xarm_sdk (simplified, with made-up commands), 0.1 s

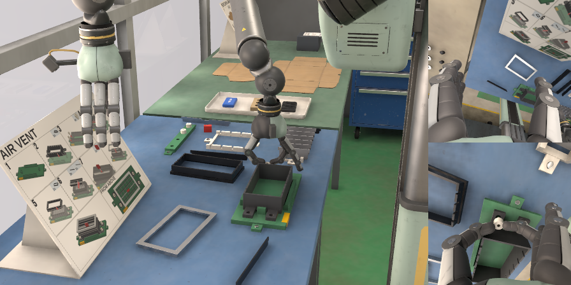R 275 -104 41, 1 0 -100, -93 -38 -1, 11, tips 0 -17 129, 23 85 142, 0 12 131, -23 82 144. L 479 391 325, -1 1 -100, 34 -94 -1, 126, tips 0 76 145, 23 -74 147, 0 -74 147, -23 -74 147. Base. Camera 21 1254 679, 26 -89 -38, -96 -28 -2
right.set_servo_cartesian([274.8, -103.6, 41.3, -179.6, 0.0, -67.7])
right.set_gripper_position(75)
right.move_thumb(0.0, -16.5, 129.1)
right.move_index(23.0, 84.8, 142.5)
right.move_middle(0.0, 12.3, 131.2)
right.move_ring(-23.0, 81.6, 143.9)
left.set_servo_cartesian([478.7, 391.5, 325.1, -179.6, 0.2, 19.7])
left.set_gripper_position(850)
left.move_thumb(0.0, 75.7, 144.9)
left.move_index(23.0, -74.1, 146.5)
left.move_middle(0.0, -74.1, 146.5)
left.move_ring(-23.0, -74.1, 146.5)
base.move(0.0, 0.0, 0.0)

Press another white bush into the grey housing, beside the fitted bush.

right.set_servo_cartesian([275.9, -103.7, 41.8, -179.6, 0.0, -67.8])
right.set_gripper_position(0)
right.move_thumb(0.0, 3.0, 115.7)
right.move_index(23.0, 84.7, 142.6)
right.move_middle(0.0, -18.6, 105.8)
right.move_ring(-23.0, 81.8, 143.8)
left.set_servo_cartesian([478.6, 391.7, 325.0, -179.5, 0.2, 19.7])
